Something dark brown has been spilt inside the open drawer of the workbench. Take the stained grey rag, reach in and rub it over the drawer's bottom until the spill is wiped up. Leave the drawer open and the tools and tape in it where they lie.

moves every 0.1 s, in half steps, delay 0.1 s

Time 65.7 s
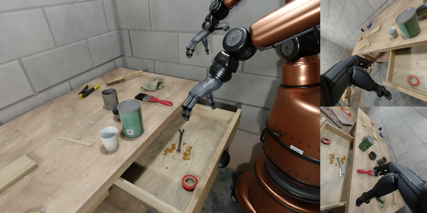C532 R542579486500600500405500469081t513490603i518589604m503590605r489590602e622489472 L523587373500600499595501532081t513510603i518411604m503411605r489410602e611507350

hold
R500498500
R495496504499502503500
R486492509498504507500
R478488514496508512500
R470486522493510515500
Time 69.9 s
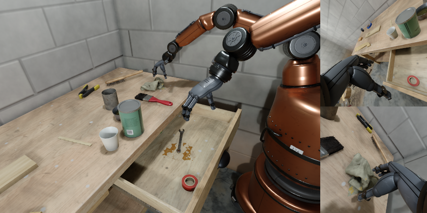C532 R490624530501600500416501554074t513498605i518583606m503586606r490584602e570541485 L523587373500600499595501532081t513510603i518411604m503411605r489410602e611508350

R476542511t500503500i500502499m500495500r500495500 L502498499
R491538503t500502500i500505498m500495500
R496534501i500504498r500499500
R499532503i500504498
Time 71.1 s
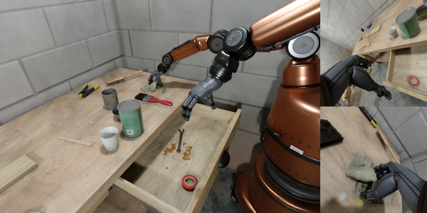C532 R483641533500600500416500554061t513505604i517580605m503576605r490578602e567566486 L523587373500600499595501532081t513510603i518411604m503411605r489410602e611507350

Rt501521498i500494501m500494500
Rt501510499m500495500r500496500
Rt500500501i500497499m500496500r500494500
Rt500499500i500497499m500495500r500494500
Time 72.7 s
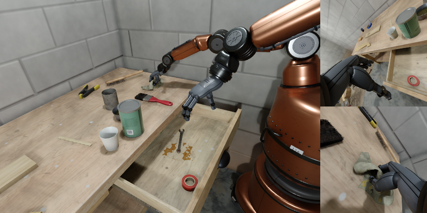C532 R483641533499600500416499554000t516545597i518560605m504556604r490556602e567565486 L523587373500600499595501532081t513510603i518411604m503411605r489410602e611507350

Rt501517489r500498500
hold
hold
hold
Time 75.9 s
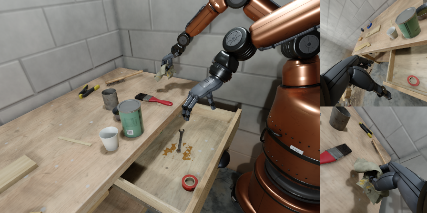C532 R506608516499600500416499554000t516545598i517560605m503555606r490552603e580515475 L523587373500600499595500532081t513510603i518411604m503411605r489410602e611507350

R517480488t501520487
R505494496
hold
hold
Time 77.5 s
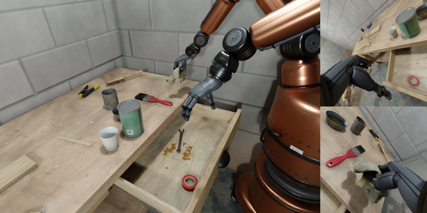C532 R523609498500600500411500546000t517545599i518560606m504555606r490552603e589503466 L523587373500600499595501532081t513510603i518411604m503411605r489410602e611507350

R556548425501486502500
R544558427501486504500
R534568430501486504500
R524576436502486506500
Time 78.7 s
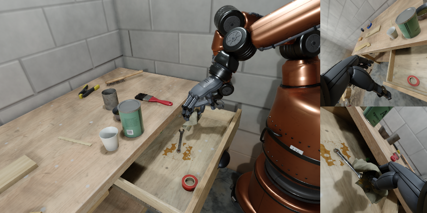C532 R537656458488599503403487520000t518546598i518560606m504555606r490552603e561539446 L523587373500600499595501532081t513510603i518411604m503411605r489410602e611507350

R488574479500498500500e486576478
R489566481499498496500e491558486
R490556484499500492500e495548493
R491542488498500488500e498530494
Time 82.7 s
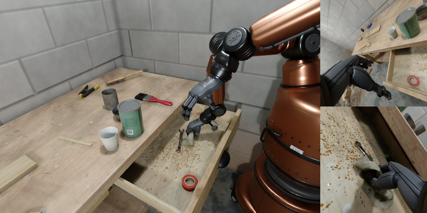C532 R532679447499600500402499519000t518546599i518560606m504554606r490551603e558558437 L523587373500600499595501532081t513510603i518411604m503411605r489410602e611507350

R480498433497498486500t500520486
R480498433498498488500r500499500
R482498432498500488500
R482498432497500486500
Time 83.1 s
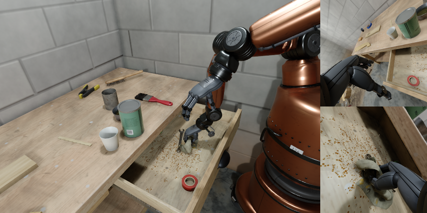C532 R528679433508600499402508519000t518545599i518560606m504554606r490551603e560555428 L523587373500600499595501532081t513510603i518411604m503411605r489410602e611507350

R483496434497500486500
R485496435498500488500
R489496434497500486500
R497496437496504484500
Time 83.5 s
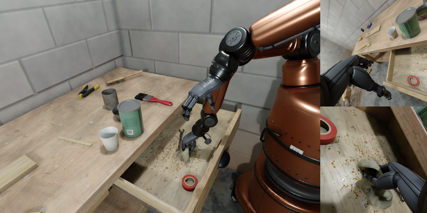C532 R524678418518598497403518519000t518545599i518560606m504554606r490551603e564555416 L523587373500600499595501532081t513510603i518411604m503411605r489410602e611507350

R524496449496512482500
R550496467496518482500
R560500502497516486500
R555504533497512492500
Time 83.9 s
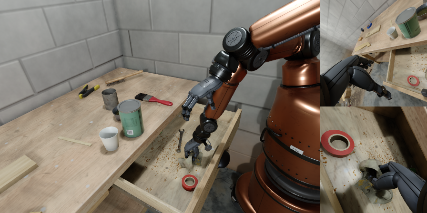C532 R529677407529595492408531525000t518545599i518560606m504554606r490551603e569555406 L523587373500600499595501532081t513510603i518411604m503411605r489410602e611507350

R548504555499508496500
R543502565499506498500
R541502566500506500500
R540502569
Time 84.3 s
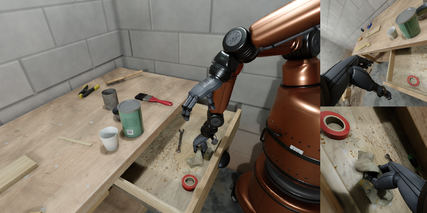C532 R540678417532594488411534532000t518545599i518559605m504554606r490551603e565551416 L523587373500600499595501532081t513510603i518411604m503411605r489410602e611507350

R540502569500504500500
R539502567499506498500
R534502560
R528500549502502499500
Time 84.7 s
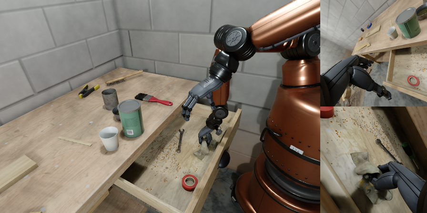C532 R549678431531594487413534535000t517545599i518559606m504554606r490551603e560550431 L523587373500600499595501532081t513510603i518411604m503411605r489410602e611507350

R517502530502502499500
hold
hold
hold
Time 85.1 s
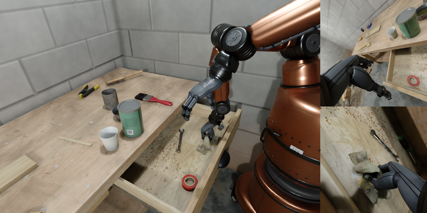C532 R553678438532594487413534536000t517545599i518559606m504554606r490551603e559550438 L523587373500600499595501532081t513510603i518411604m503411605r489410602e611507350

hold
hold
hold
hold
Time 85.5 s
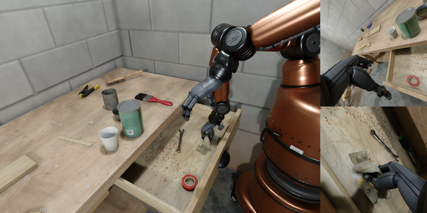C532 R553678438532594487413534536000t517545599i518559606m504554606r490551603e559550438 L523587373500600499595501532081t513510603i518411604m503411605r489410602e611507350

hold
hold
hold
hold
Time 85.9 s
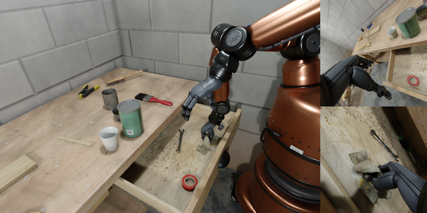C532 R553678438532594487413534536000t517545599i518559606m504554606r490551603e559550438 L523587373500600499595501532081t513510603i518411604m503411605r489410602e611507350

hold
hold
hold
hold
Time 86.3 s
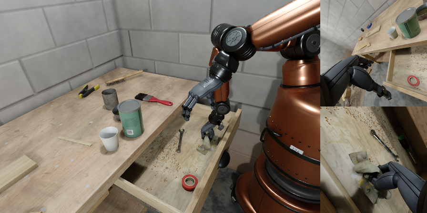C532 R553678438532594487413534536000t517545599i518559606m504554606r490551603e559550438 L523587373500600499595501532081t513510603i518411604m503411605r489410602e611507350

hold
hold
hold
R501500502 L500498500
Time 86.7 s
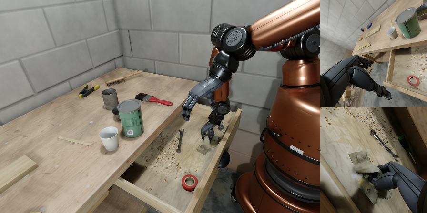C532 R553678438532594487413534536000t517545599i518559606m504554606r490551603e559550438 L523587373500600499595501532081t513510603i518411604m503411605r489410602e611507350

Re502500499 Le502504499
Re504500499 Le506510498
R498498501e506500500 Le508516497
Re506498500 Le509520497
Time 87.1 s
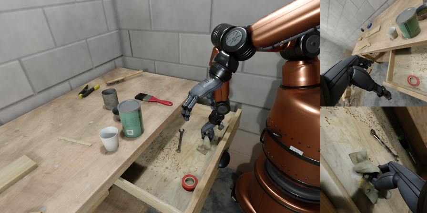C532 R553678438532594487413534536000t517545599i518559605m504554606r490551603e559550438 L523587373500600499595501532081t513510603i518411604m503411605r489410602e611508350

Re508500499 L501498502e511524496
Re512500498 Le511528496
Re512500498 Le512530498
Re514500497 Le512532498
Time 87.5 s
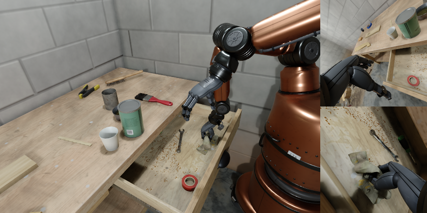C532 R553678438532594487413534536000t517545599i518559606m504554606r490551603e561549438 L523587373500600499595501532081t513510603i518411604m503411605r489410602e613514349

R502500499e516500496 Le510532498
Re514502497 Le510530498
R500500500e514502497 Le508526499
Re512502498 L500500500e506524500
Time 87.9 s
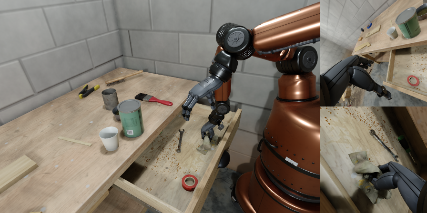C532 R553678438531594487413534536000t517545599i518560606m504554606r490551603e564549437 L523587373500600499595501532081t513510603i518411604m503411605r489410602e615520349

R500502500e510502498 Le504518501
Re506504498 L500500500
hold
hold
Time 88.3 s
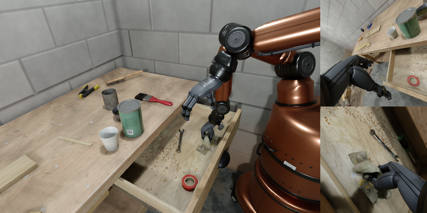C532 R553678438531594487413534537000t517545599i518559606m504554606r490551603e567550437 L523587373500600499595501532081t513510603i518411604m503411605r489410602e617525349

hold
hold
hold
hold
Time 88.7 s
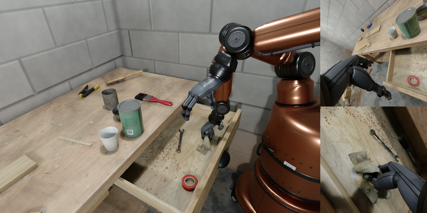C532 R553678438531594487413534537000t517545599i518559606m504554606r490551603e567550437 L523587373500600499595501532081t513510603i518411604m503411605r489410602e617525349

hold
hold
hold
hold
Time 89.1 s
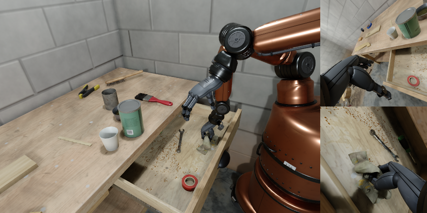C532 R553678438531594487413534537000t517545599i518559606m504554606r490551603e567550437 L523587373500600499595501532081t513510603i518411604m503411605r489410602e617525349

hold
hold
hold
R482500504503498508500
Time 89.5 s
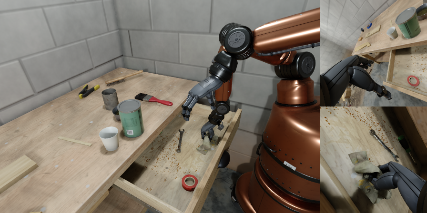C532 R553678438531594487413534537000t517545599i518559606m504554606r490551603e567550437 L523587373500600499595501532081t513510603i518411604m503411605r489410602e616525349

R463498503505494513500
R450500486505492513500
R447504466503490508500
R457504445502490499500
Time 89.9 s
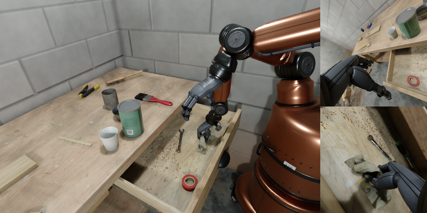C532 R546678437525596490410527534000t518545599i518560606m504554606r490551603e567551435 L523587373500600499595501532081t513510603i518411604m503411605r489410602e616525349

R467500433499490496500
R474500427497490492500
R475500426497490491500
R479498425497492491500
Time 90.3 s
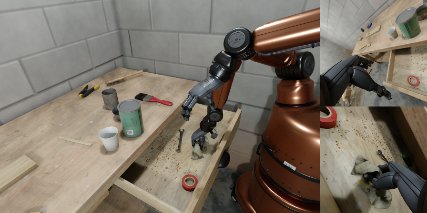C532 R537678424528596492408529527000t518545599i518559606m504554606r490551603e569553422 L523587373500600499595501532081t513510603i518411604m503411605r489410602e616525349

R482500426499496492500
R484500425499496492500
R482498428497496492500
R470498445499494498500
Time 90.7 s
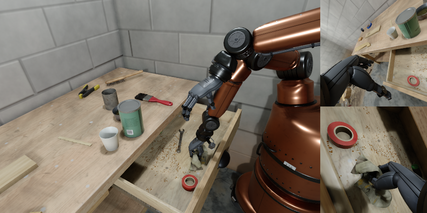C532 R533678407534594492409535522000t518545599i518559605m504554606r490551603e575557407 L523587373500600499595501532081t513510603i518411604m503411605r489410602e616525349

R452498468500492506500 L501500502
R439500490501488515500
R431502504502486518500
R432502493503484520500
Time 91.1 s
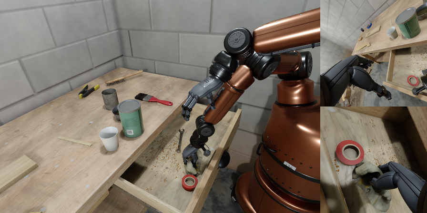C532 R523677400531595494407532516000t518545599i518560606m504554606r490551603e576562402 L523587373500600499595501532081t513510603i518411604m503411605r489410602e617525349

R434502475503480520500
R436502464500476519500
R437504461499474520500
R443504459499472520500
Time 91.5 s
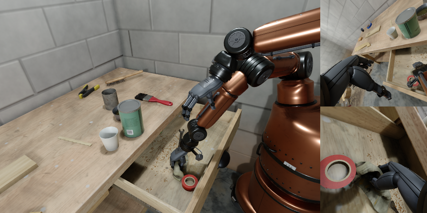C532 R508678395518598500402518502000t518545599i518560606m504554606r490551603e573569403 L523587373500600499595501532081t513510603i518411604m503411605r489410602e617525349

R446504456497470520500
R446504456495472521500
R443502459495476523500
R443504459494482525500
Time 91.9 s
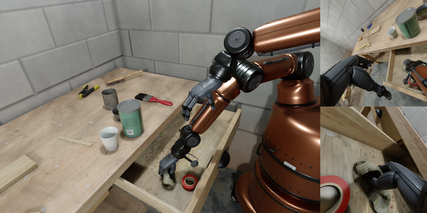C532 R495679386503600500402503480000t518545599i518560606m504554606r490551603e568577407 L523587373500600499595501532081t513510603i518411604m503411605r489410602e617525349

R441504460491488529500
R442504468490492531500
R449504482491496527500
R477504519496502512500
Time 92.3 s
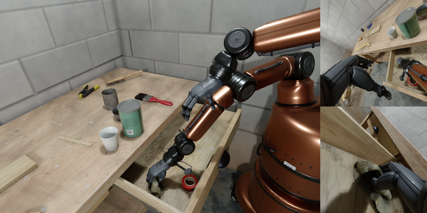C532 R481680377482598494407481470000t518546599i518560606m504554606r490551603e566589411 L523587373500600499595501532081t513510603i518411604m503411605r489410602e617525349

R505504556501506497500
R525502570503506490500
R537502567503506490500
R551502558502504493500
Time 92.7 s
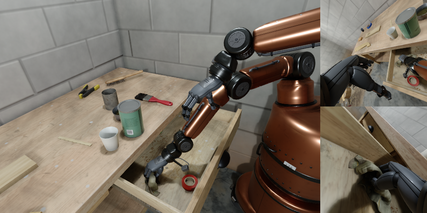C532 R480680386480598494406479472000t518546599i518560606m504554606r490551603e563586417 L523587373500600499595501532081t513510603i518411604m503411605r489410602e617525349

R561502552502502495500
R562502548502500495500
R559502545
R555502546502500493500
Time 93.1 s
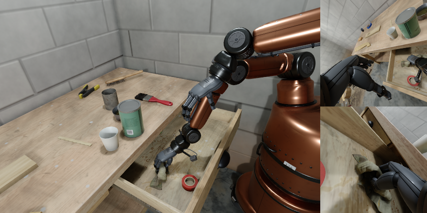C532 R492680397483598496405482474000t518546599i518560606m504554606r490551603e562575424 L523587373500600499595501532081t513510603i518411604m503411605r489410602e616525349

R552502545501500491500
R547504541503500490500
R540504534503500490500
R525502523
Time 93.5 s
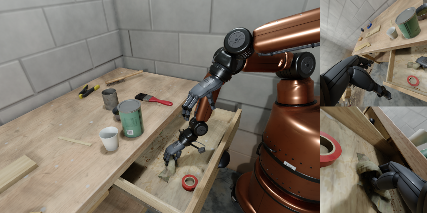C532 R501680405487599496405486474000t518546599i518560606m504554606r490551603e561568430 L523587373500600499595501532081t513510603i518411604m503411605r489410602e617525349

hold
hold
hold
hold
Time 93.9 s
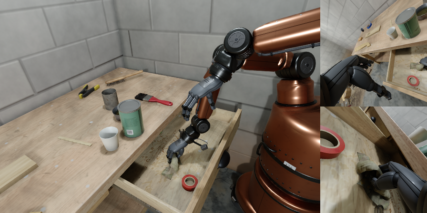C532 R505680409489599497404489473000t518546599i518560606m504554606r490551603e561567432 L523587373500600499595501532081t513510603i518411604m503411605r489410602e617525349

hold
hold
hold
hold
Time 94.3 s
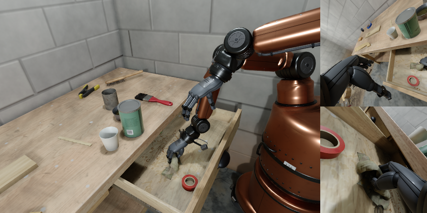C532 R505680409490599497404489473000t518546599i518560606m504554606r490551603e561567432 L523587373500600499595501532081t513510603i518411604m503411605r489410602e617525349

R501502504500502500500
R493500511499506503500
R484498521498512507500
R473498531500520511500
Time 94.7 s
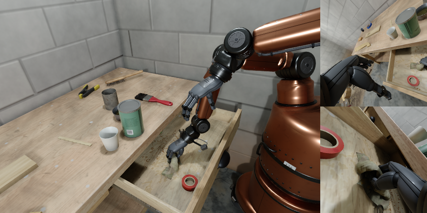C532 R504680410488599497404488475000t518546599i518560606m504554606r490551603e561567432 L523587373500600499595501532081t513510603i518411604m503411605r489410602e617525349

R469500537498524513500
R480502544498526513500
R494504555500526511500
R509504554500524506500
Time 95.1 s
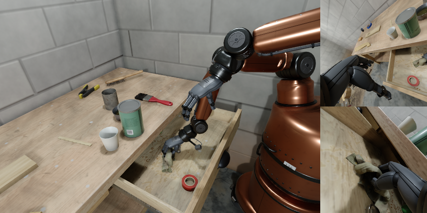C532 R499680418479598499403479492000t518546599i518560606m504554606r490551603e561570431 L523587373500600499595501532081t513510603i518411604m503411605r489410602e617525349

R516506556499520504500
R518506555499514504500
R518504557501510504500
R517504558501508504500
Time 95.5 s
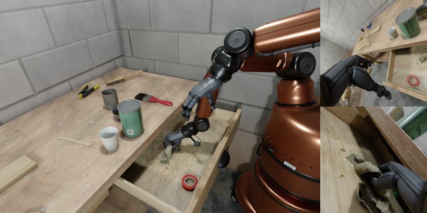C532 R501680430474597501404474506000t518546599i518560606m504554606r490551603e560570434 L523587373500600499595501532081t513510603i518411604m503411605r489410602e617525349

R517506558499506504500
R517506558499504504500
R517506558501504504500
R515506552501504504500
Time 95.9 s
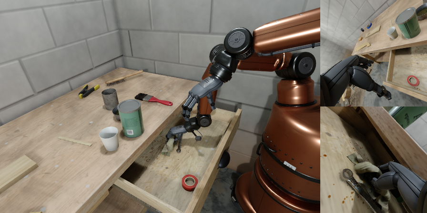C532 R504680442470595503405470510000t518546599i518560606m504554606r490551603e559570441 L523587373500600499595501532081t513510603i518411604m503411605r489410602e617525349

R513506542501504504500
R509506526
R504506511
hold
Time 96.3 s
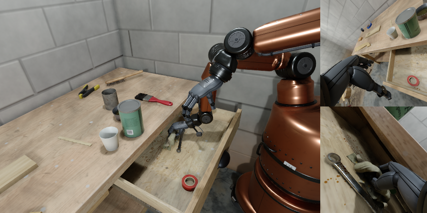C532 R506680450467594504406467512000t518546599i518560606m504554606r490551603e559571446 L523587373500600499595501532081t513510603i518411604m503411605r489410602e617525349

hold
hold
hold
hold
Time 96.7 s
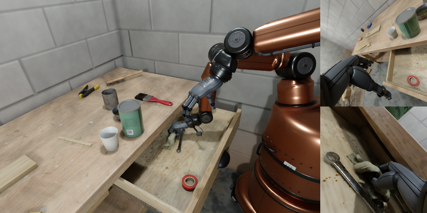C532 R506680451467594504406467512000t518546599i518560606m504554606r490551603e559571446 L523587373500600499595501532081t513510603i518411604m503411605r489410602e616525349

hold
hold
hold
hold
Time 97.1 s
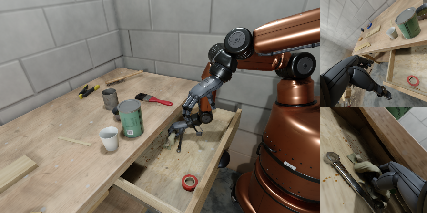C532 R506680451467594504406467512000t518546599i518560606m504554606r490551603e559571446 L523587373500600499595501532081t513510603i518411604m503411605r489410602e616525349

hold
hold
R495504504501508504500
R488504509503514508500
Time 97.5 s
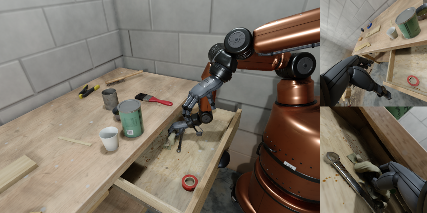C532 R506680451467594504406467512000t518546599i518560606m504554606r490551603e559571446 L523587373500600499595501532081t513510603i518411604m503411605r489410602e616525349

R481504511504520511500
R473504514505528515500
R468504512506530517500
R466504506506528517500
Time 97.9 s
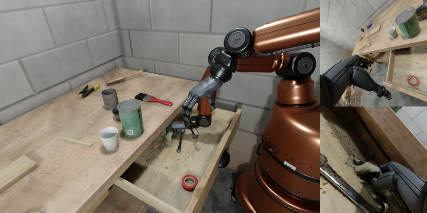C532 R502680454460591513413458526000t518546599i518560606m504554606r490551603e558575442 L523587373500600499595501532081t513510603i518411604m503411605r489410602e616525349

R462506488503520514500
R457508469502510510500
R454506455501500504500
R455506446500494500500
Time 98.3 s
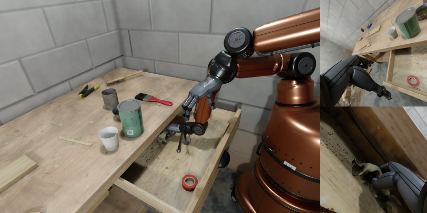C532 R493681452453586522422448536000t517546599i518560606m504554606r490551603e558582437 L523587373500600499595501532081t513510603i518411604m503411605r489410602e616525349

R458506443499492498500
R461506440499490498500
R464506434500486500500
R465506432500484500500
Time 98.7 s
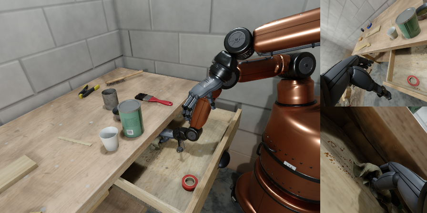C532 R484681441452586520421448532000t518546598i518560606m504555606r490551603e559586432 L523587373500600499595501532081t513510603i518411604m503411605r489410602e617525349

R468506429499482498500
R470504428499482498500
R471502425499480498500
R475500424499480496500
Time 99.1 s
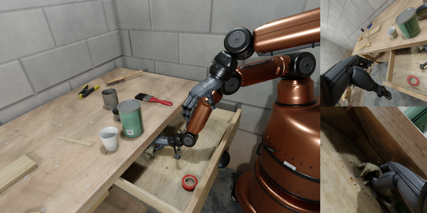C532 R476681427450585515418448523000t518546598i518560606m504554606r490551603e560590427 L523587373500600499595501532081t513510603i518411604m503411605r489410602e617525349

R481500424498478494500
R487498424497478491500
R498498429497478486500i499477491
R507498438498478482500
